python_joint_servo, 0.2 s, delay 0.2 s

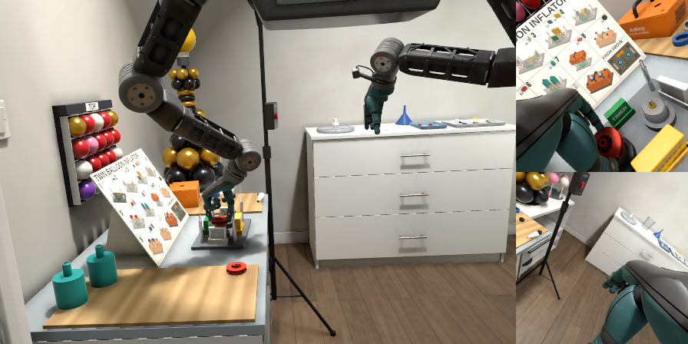R joints 5 43 -47 134 0 -83 61, 370 -139 324, 0 0 -100, 100 -1 0, 96, tips 15 -12 123, 21 106 124, 4 106 125, -13 107 122. L joints 14 42 -68 89 6 -85 139, 336 328 77, -1 0 -100, -23 -97 0, 28, tips 15 -17 124, 16 -74 126, 6 -44 63, -10 -43 56. Torso joints 576. Base. Camera -834 117 476, 97 7 -22, 6 -100 -6
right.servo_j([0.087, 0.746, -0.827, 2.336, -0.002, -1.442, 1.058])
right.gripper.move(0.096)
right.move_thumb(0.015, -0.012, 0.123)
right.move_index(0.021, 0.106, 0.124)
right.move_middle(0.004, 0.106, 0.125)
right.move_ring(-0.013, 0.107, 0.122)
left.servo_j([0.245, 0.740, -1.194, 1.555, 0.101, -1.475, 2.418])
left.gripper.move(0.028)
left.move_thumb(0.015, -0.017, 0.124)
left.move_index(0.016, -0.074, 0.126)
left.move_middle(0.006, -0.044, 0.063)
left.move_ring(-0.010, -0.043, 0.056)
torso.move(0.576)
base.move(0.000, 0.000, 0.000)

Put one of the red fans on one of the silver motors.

left.servo_j([0.245, 0.738, -1.194, 1.551, 0.100, -1.472, 2.419])
left.gripper.move(0.027)
left.move_thumb(0.015, -0.016, 0.125)
left.move_index(0.016, -0.075, 0.126)
